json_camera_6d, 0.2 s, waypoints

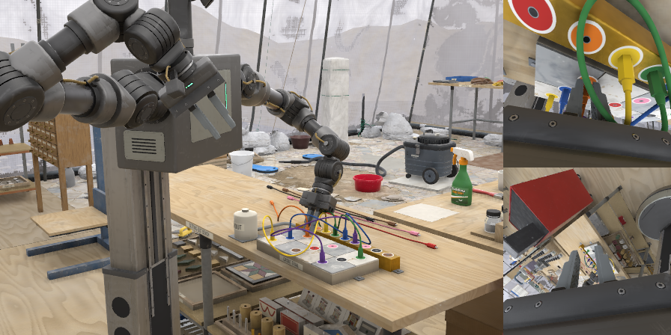R -55 -76 1105, 55 72 42, -80 59 5, 24. L 185 200 1911, -33 92 -22, 76 12 -64, 13. Base. Camera 659, -2 -98 -21
{"right": {"position": [-0.055, -0.076, 1.105], "rotation": [0.217, 0.366, -0.905, -0.804, 0.593, 0.047], "gripper": 0.024}, "left": {"position": [0.185, 0.200, 1.911], "rotation": [0.563, 0.378, 0.735, 0.756, 0.123, -0.643], "gripper": 0.013}, "base": [0.000, 0.000, 0.000]}

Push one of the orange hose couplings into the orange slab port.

{"right": {"position": [-0.056, -0.076, 1.104], "rotation": [0.217, 0.367, -0.905, -0.804, 0.593, 0.047], "gripper": 0.024}, "left": {"position": [0.186, 0.199, 1.911], "rotation": [0.565, 0.373, 0.736, 0.756, 0.122, -0.643], "gripper": 0.000}, "base": [0.000, 0.000, -0.001]}
